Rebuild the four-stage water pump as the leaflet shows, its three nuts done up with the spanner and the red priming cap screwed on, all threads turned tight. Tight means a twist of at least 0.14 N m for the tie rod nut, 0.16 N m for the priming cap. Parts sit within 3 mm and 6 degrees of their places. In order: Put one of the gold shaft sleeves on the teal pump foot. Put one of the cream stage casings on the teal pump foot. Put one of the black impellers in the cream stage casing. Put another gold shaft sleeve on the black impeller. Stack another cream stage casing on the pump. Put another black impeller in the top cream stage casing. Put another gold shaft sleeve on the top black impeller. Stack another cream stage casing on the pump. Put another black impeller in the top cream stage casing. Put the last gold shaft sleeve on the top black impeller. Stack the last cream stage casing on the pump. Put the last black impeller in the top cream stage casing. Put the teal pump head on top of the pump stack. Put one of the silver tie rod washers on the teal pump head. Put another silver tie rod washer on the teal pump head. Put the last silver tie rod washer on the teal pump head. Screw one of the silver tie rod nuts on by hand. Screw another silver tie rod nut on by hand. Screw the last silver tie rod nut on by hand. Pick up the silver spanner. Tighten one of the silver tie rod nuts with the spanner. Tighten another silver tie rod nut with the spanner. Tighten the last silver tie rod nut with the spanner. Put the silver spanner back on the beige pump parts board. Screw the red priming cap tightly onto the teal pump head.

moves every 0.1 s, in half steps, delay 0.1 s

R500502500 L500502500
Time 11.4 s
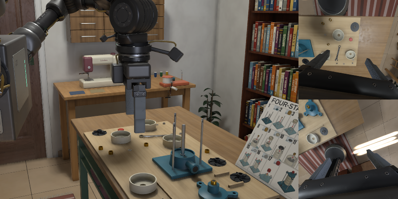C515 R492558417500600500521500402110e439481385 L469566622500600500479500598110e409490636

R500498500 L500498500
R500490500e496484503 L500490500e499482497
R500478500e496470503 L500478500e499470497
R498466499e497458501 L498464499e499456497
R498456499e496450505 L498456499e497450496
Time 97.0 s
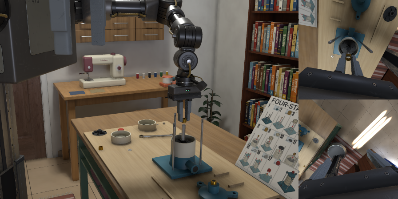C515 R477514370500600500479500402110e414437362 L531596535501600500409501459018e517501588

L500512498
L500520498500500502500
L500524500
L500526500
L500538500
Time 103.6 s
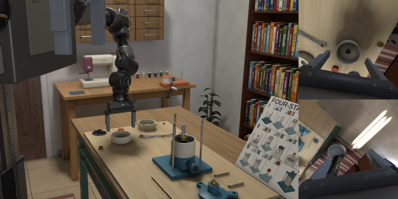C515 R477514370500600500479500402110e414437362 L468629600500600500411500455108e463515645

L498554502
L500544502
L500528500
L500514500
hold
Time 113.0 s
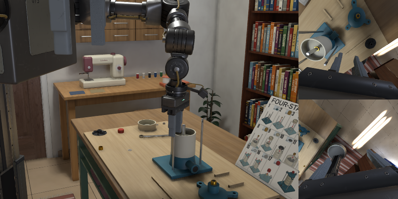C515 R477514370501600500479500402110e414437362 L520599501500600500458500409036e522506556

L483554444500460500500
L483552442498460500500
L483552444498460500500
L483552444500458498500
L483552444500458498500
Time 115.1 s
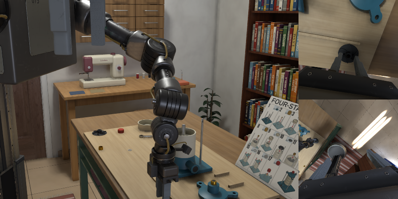C515 R477514369500600500479500402110e414437362 L510638471500600500535500406036e506539522

hold
hold
hold
L500502500500500500482
hold
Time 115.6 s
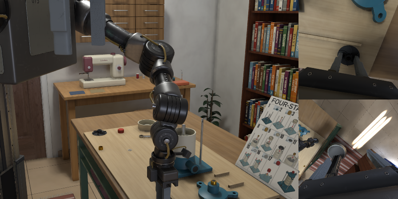C515 R477514369500600500479500402110e414437362 L510640471500600500535500406036e505541522

hold
hold
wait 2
L502490500
L502472502
L506450514500496500500
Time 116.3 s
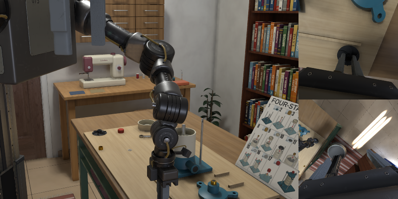C515 R477514369500600500479500402110e414437362 L510639471500600500535500406019e505540522

L510438530500490500500e537452545
L515424546500484500500e543444559
L517416558500482500500e545430565
L519412562500480500500e543418569
L521410564500478502500e539406565
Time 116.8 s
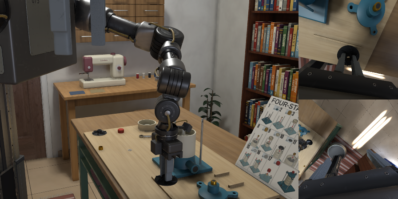C515 R477514369500600500479500402110e414437362 L513621480501600500545499411019e514530533

L519410562500478502500e531404560
L519410564502480502500e525392556
L519412568502480502500e517398566
Re498496502 L521420574502478502500e511416576
L527434584500476502500e503422584
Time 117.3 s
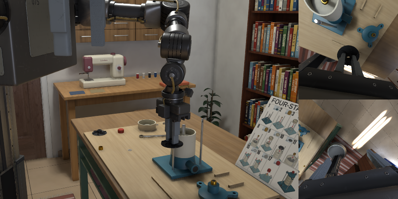C515 R477514369500600500479501402110e414438362 L518598496500600500560500420019e521507549

L531454596500476502500e497434590
L533472602500478500500e493452600
L532488606500478500500
L533496600500480500500
L527504592502482502500
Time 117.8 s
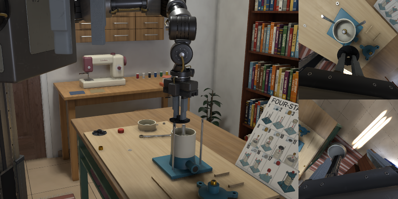C515 R477514370500600500479500402110e414437362 L527589523500600499576499435019e520494577

L523512574502486500500
L517530554500490500500
L510540532500494500500
L506536514
L502524504
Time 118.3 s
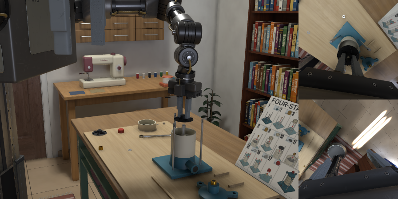C515 R477514370500600500479500402110e414437362 L531594535500600500581500441019e517498587

hold
hold
hold
hold
L500510498
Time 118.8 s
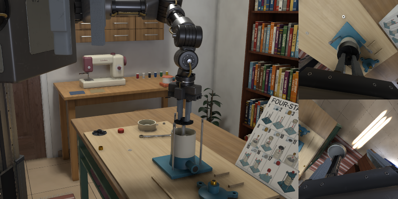C515 R477514369500600500479500402110e414437362 L531596535500600500581500441019e517500587

L500518498
L500522498
L500522500
L500530500
L500540500
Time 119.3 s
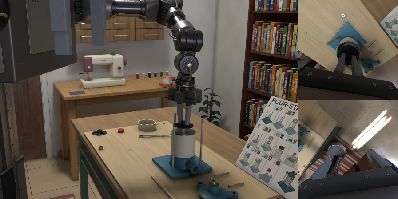C515 R477514369500600500479500402110e414437362 L531600535500600500581500441019e517502586

L500546500
L500544500e502516492
L500534500
L500522500
hold
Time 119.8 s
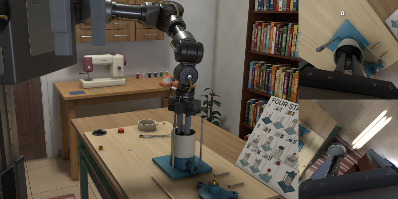C515 R477514369500600500479500402110e414438362 L531609535500600500581500441019e518508584

hold
hold
hold
L500502500500500500514
hold
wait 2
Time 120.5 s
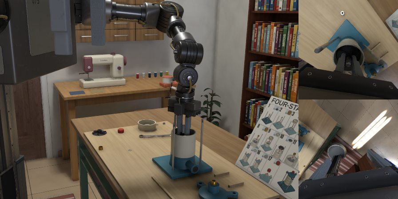C515 R477514369500600500479500402110e414438362 L531610535500600500581500441022e518508584

hold
hold
L500500500
L500480500
L500458500
L500434500
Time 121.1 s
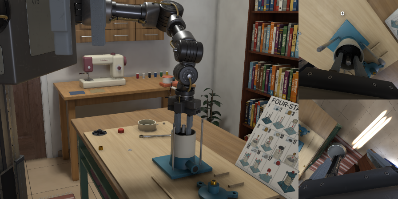C515 R477514370500600500479500402110e414438362 L531606535500600500581500441033e518506585

L496426502
L484430508
L468448516502498500500
L448476525e488472534
L434498533e485484538
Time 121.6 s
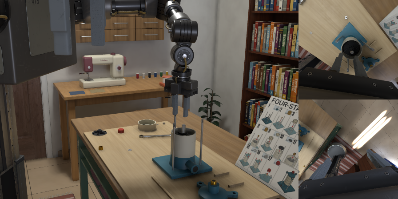C515 R477514369500600500479500402110e414438362 L525591538501600500582500442033e516496591

L415524543
L407540545
L401550547500498502500
L403552547
L403554547
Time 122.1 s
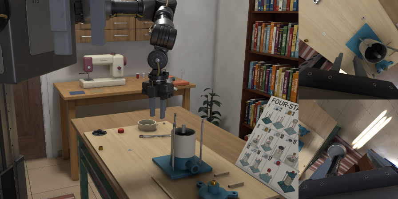C515 R477514370500600500479500402110e414437362 L505598548500600501582500443033e512501599

L403552547498498500500e476542534
L403552547
L403552547
L403554547
L405552547500498500500
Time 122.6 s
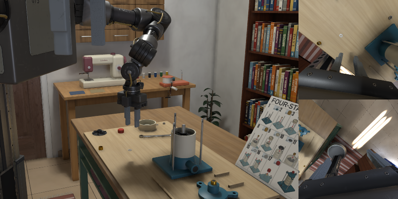C515 R477514369500600500479500402110e414438362 L481611559501600500583499444033e506515609

L403554547
L405554547
L409550545500498502500
L415548541
L432548533
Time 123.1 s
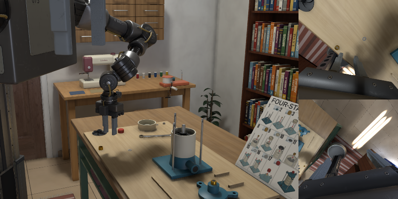C515 R477514370500600500479500402110e414438362 L455624571500600500584500445033e486534624

L450546525
L476538514
L490532506
L502520498
hold
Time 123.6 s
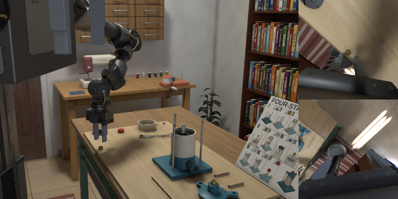C515 R477514370500600500479500402110e414438362 L449633575500600500584501445033e474538632

hold
L498502502
hold
hold
hold
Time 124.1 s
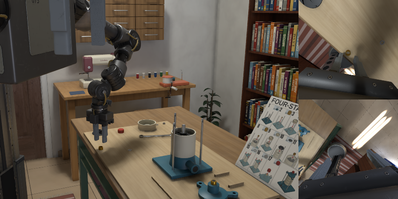C515 R477514370500600500479500402110e414438362 L449633575500600500584500445033e474537632

L500522500e498504500
L498542500e494512498
L498546500e492516496
L498534502e494510500
L500520500e496504502
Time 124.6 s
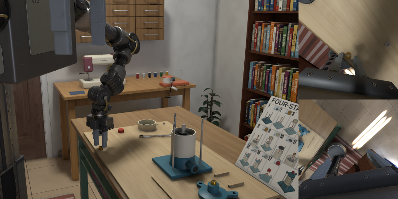C515 R477514370500600500479500402110e414437362 L448639575499600500584501445033e473540631

Le498498502
hold
hold
hold
L500502502500500498483
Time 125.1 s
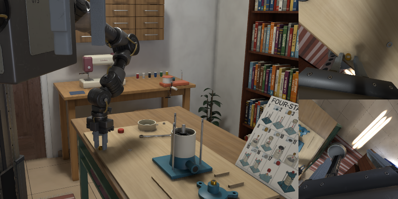C515 R477514369500600500479500402110e414437362 L448641575500600500584500445033e472541631

hold
hold
hold
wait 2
L502492500
L506474498
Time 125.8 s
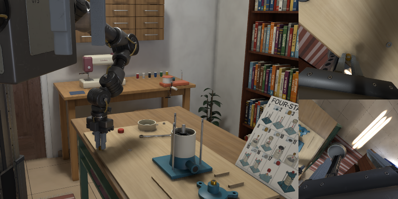C515 R477514369500600500479500402110e414437362 L449641575500600500584500445018e472541631

L518462490
L534462482
L554462473500500502500e581476455
L575458465
L589454461502502500500
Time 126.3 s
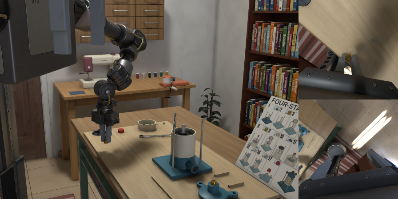C515 R477514370501600500479500402110e414438362 L457631570500600499584499445018e480537628

L593452459
L593452457502502500500
L593450457
L595450457e557432453
L593450457502502500500e551432457
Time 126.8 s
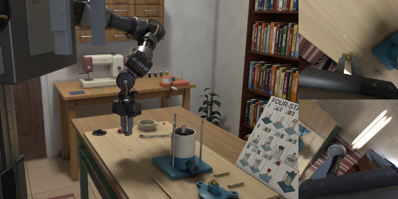C515 R477514369500600500479500402110e414438362 L480618560500600500583499444018e500526613

L597450453e545434459
L595450453500502500500e535440462
L593450455500502500500e531438464
L591450455
L593450455500502500500
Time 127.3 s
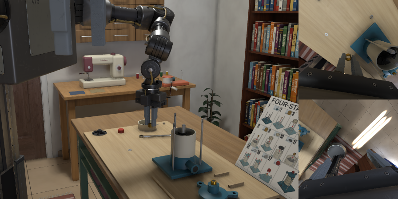C515 R477514369500600500479500402110e414438362 L503605549500600500582500443018e510512603

L593450455
L587452457
L581456461e519446456
L566474467500502500500e517450456
L552500475e514472466
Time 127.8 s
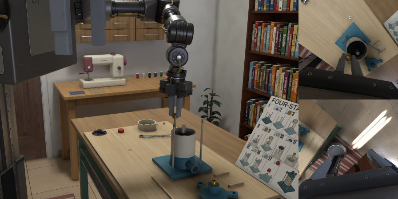C515 R477514369500600500479500402110e414438362 L525592538500600500582500442018e515501593

L534520484e510496478
L516528494
L504526500
hold
hold
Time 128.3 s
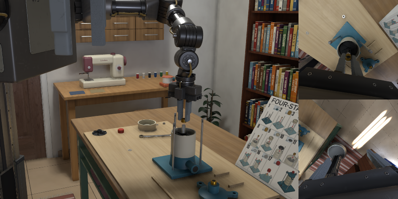C515 R477514370500600500479500402110e414437361 L531596535500600500581500441018e517500587

hold
hold
hold
L500512500
L502520500
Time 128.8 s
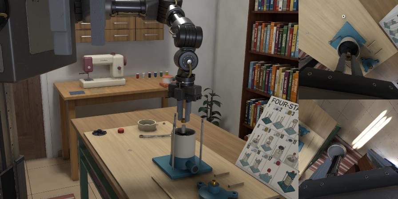C515 R477514369500600500479500402110e414437362 L531596535500600500581500441018e517500587

L500524500
L500524500
L500530500
L500536500
L500532500
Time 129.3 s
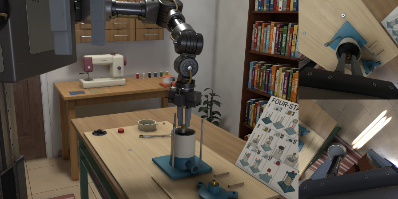C515 R477514370500600500479500402110e414437362 L531602535500600500581500441018e517504586

L500524500
L500514500
hold
hold
L500504500500500500540
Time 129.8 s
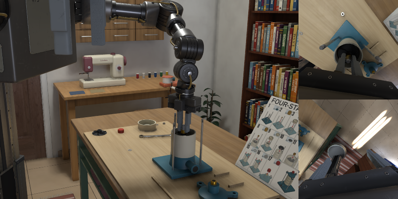C515 R477514370500600500479500402110e414437362 L531606535500600500581500441018e517507586

L500504500500500500540
L500504500500500500540
L500502500500500500540
L500502500500500500540
L500502500500500500540
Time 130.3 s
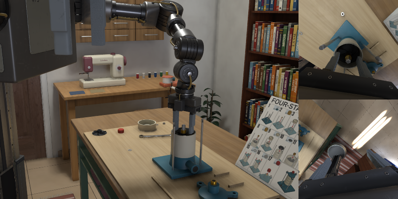C515 R477514370500600500479500402110e414437362 L531606535500600500581500441067e517507585

L500502500500500500540
L500502500500500500526
hold
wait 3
L500498500
L498478502
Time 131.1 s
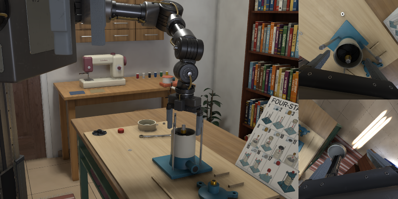C515 R477514370500600500479500402110e414437362 L531607535500600500581500441108e517508585

L498456506
L494440520
L487440540
L479464566e473464568
L473496584500498500500e465482582
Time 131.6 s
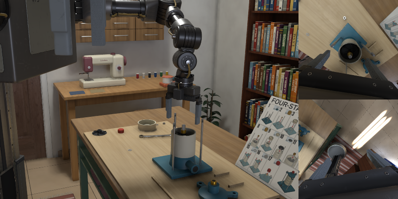C515 R477514369500600500479500402110e414437362 L529596539500600500581500441108e516501591

L467522598e457498587
L467532606
L464538612500498502500
L464536610
L462536609
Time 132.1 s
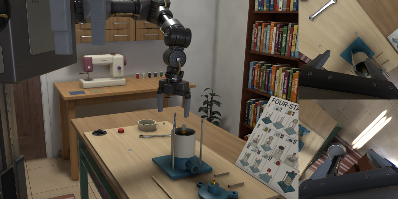C515 R477514370500600500479500402110e414437362 L522599563500600500582500442108e505501613

L462536609
L464536610500498500500
L464536610
L464536610
L464536610
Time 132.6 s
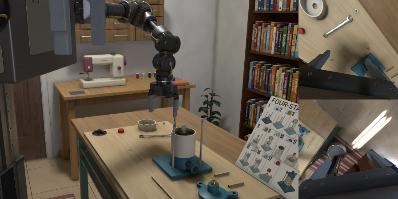C515 R477514370500600500479500402110e414437362 L513607590500600500582500443108e485506633

L462536607500498498500
L462538611
L462536609
L464534608500498500500
L467534604
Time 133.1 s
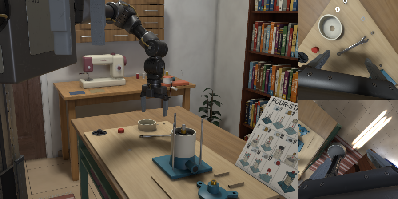C515 R477514370500600500479500402110e414437362 L503617620500600500583500444108e463507646

L469534598
L477534576
L483534554502498500500
L492534530
L496530512
